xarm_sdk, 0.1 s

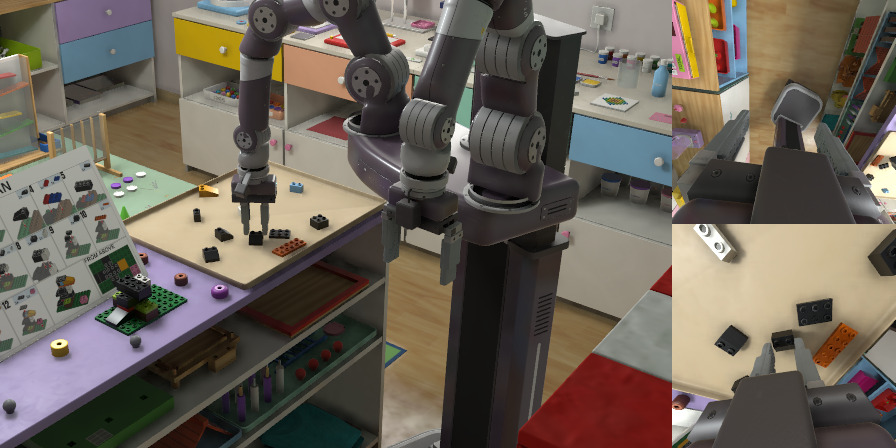R 214 -423 801, -1 1 -100, -83 55 1, 30. L 301 280 1075, 0 0 -100, 30 -95 0, 94. Base. Camera 1082 1265 1777, -48 -75 -45, -85 53 1
right.set_servo_cartesian([214.2, -423.2, 801.1, 179.3, 0.2, -123.7])
right.set_gripper_position(274)
left.set_servo_cartesian([301.3, 280.2, 1075.2, -179.9, 0.1, 17.5])
left.set_gripper_position(850)
base.move(0.0, 0.0, 0.0)

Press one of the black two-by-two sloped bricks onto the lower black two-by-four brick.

right.set_servo_cartesian([213.5, -422.8, 796.8, 179.4, 0.2, -123.8])
left.set_servo_cartesian([301.1, 280.4, 1075.2, -179.9, 0.1, 17.5])
base.move(0.1, 0.0, 0.0)
